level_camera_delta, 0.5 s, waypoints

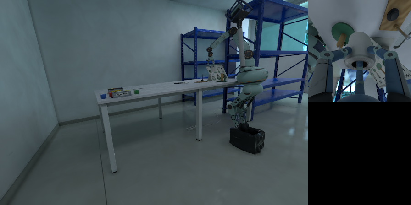R 913 -53 2074, 27 95 14, 0 -14 99, 34, tips 0 -30 147, 27 14 147, -12 7 145. Base. Camera 947, -2 22 98, 100 7 0

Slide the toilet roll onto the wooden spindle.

R511495501500502499485t500501500i499501500m503498498 B500500500
